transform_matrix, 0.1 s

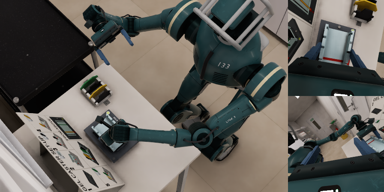R 371 -259 305, 18 98 -7, 89 -19 -41, 110. L 565 -119 66, -4 -49 -87, -100 -1 4, 88. Base. Camera 848 477 1649, -28 -35 -89, -74 67 -3
right matrix: 0.414 0.893 0.177 0.371 -0.010 -0.190 0.982 -0.259 0.910 -0.408 -0.070 0.305; gripper: 0.110
left matrix: 0.026 -0.999 -0.035 0.565 -0.873 -0.006 -0.488 -0.119 0.487 0.043 -0.872 0.066; gripper: 0.088
base: 0.000 0.000 0.000

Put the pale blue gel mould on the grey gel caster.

left matrix: 0.026 -0.999 -0.034 0.565 -0.873 -0.006 -0.488 -0.119 0.488 0.042 -0.872 0.061; gripper: 0.078
